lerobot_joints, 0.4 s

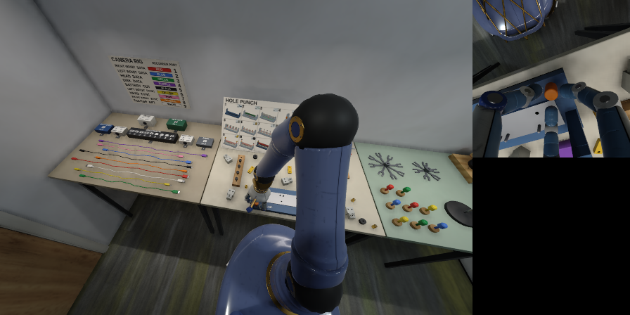R joints -20 28 5 138 -10 13 -6, 341 127 56, 2 1 -100, 77 64 2, 26, tips 0 -22 147, 18 10 146, -18 11 147. Torso joints 573. Base. Camera 14 164 790, 61 11 -79, 18 -98 0
{"j1.pos": -19.7, "j2.pos": 28.2, "j3.pos": 4.9, "j4.pos": 138.1, "j5.pos": -10.0, "j6.pos": 12.9, "j7.pos": -5.7, "grip.pos": 19, "thumb_x.pos": 0.0, "thumb_y.pos": -21.6, "thumb_z.pos": 146.8, "index_x.pos": 18.2, "index_y.pos": 10.1, "index_z.pos": 146.4, "middle_x.pos": -18.3, "middle_y.pos": 10.7, "middle_z.pos": 146.5, "t1.pos": 572.5, "forward.pos": 0.0, "left.pos": 0.0, "turn_left.pos": 0.0}

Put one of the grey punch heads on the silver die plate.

{"j1.pos": -19.1, "j2.pos": 26.4, "j3.pos": 5.6, "j4.pos": 138.3, "j5.pos": -9.7, "j6.pos": 14.6, "j7.pos": -6.0, "grip.pos": 25, "thumb_x.pos": 0.0, "thumb_y.pos": -26.9, "thumb_z.pos": 146.8, "index_x.pos": 23.6, "index_y.pos": 13.6, "index_z.pos": 146.4, "middle_x.pos": -23.6, "middle_y.pos": 13.9, "middle_z.pos": 146.5, "t1.pos": 572.6, "forward.pos": 0.1, "left.pos": 0.2, "turn_left.pos": 0.0}
